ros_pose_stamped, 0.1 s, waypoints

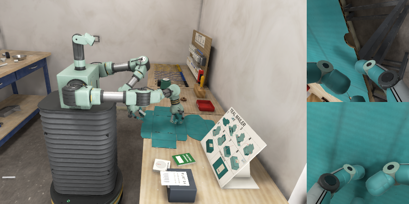R 664 -14 17, 27 -8 -96, -91 30 -28, 11, tips 0 2 145, 17 10 109, -17 9 109. L 407 43 15, 56 18 -81, -78 -23 -59, 12, tips 0 4 149, 16 -9 108, -16 -9 108. Base. Camera 422 -1215 721, 4 91 -42, 100 -2 6
right_pose: {position: {x: 0.6643, y: -0.0140, z: 0.0166}, orientation: {x: -0.582, y: 0.801, z: -0.113, w: 0.085}}
right_gripper: {position: 0.0109}
right_thumb: {thumb_x: 0.0000, thumb_y: 0.0020, thumb_z: 0.1452}
right_index: {index_x: 0.0167, index_y: 0.0096, index_z: 0.1087}
right_middle: {middle_x: -0.0166, middle_y: 0.0094, middle_z: 0.1085}
left_pose: {position: {x: 0.4067, y: 0.0432, z: 0.0153}, orientation: {x: -0.763, y: 0.567, z: -0.181, w: 0.250}}
left_gripper: {position: 0.0119}
left_thumb: {thumb_x: 0.0000, thumb_y: 0.0044, thumb_z: 0.1489}
left_index: {index_x: 0.0162, index_y: -0.0094, index_z: 0.1083}
left_middle: {middle_x: -0.0161, middle_y: -0.0095, middle_z: 0.1082}
base: {forward: 0.0000, left: 0.0000, turn_left: 0.000}

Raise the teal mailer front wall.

right_pose: {position: {x: 0.6599, y: -0.0136, z: -0.0058}, orientation: {x: -0.583, y: 0.802, z: -0.105, w: 0.075}}
right_gripper: {position: 0.0118}
right_thumb: {thumb_x: 0.0000, thumb_y: -0.0037, thumb_z: 0.1499}
right_index: {index_x: 0.0168, index_y: 0.0096, index_z: 0.1088}
right_middle: {middle_x: -0.0163, middle_y: 0.0093, middle_z: 0.1090}
left_pose: {position: {x: 0.4152, y: 0.0430, z: 0.0362}, orientation: {x: -0.763, y: 0.567, z: -0.183, w: 0.250}}
left_gripper: {position: 0.0100}
left_thumb: {thumb_x: 0.0000, thumb_y: -0.0015, thumb_z: 0.1462}
left_index: {index_x: 0.0162, index_y: -0.0095, index_z: 0.1082}
left_middle: {middle_x: -0.0162, middle_y: -0.0096, middle_z: 0.1081}
base: {forward: -0.0001, left: 0.0001, turn_left: 0.000}
